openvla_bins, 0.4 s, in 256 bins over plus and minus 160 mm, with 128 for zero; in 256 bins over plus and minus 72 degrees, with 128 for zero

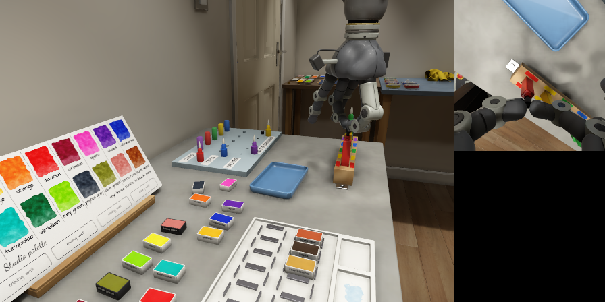R 256 -49 646, 1 93 37, -22 -36 91, 3, tips 0 -16 158, 30 100 174, 0 10 160, -30 100 173. Base. Camera 302, -4 -94 -34

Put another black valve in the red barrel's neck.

128 134 130 128 128 128 0 128 128 128 128 128 128 128 128 128 128 128 128 128 128 128
